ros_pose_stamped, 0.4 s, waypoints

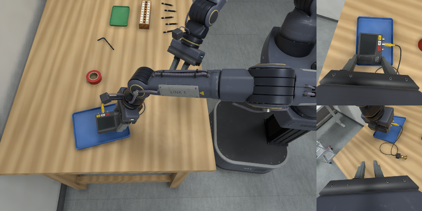R 557 155 157, 29 59 -76, 80 -58 -14, 24. L 738 292 69, 40 14 -90, 33 -95 0, 69. Camera 583 592 775, 3 -46 -89, -99 -11 3
right_pose: {position: {x: 0.5575, y: 0.1547, z: 0.1567}, orientation: {x: -0.846, y: -0.404, z: -0.273, w: 0.216}}
right_gripper: {position: 0.0243}
left_pose: {position: {x: 0.7380, y: 0.2919, z: 0.0686}, orientation: {x: -0.962, y: -0.161, z: -0.216, w: 0.037}}
left_gripper: {position: 0.0694}

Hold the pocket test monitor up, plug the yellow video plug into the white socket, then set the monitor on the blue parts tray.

right_pose: {position: {x: 0.5577, y: 0.1545, z: 0.1565}, orientation: {x: -0.846, y: -0.404, z: -0.273, w: 0.216}}
left_pose: {position: {x: 0.7491, y: 0.2842, z: 0.0456}, orientation: {x: -0.958, y: -0.184, z: -0.214, w: 0.042}}
left_gripper: {position: 0.0596}
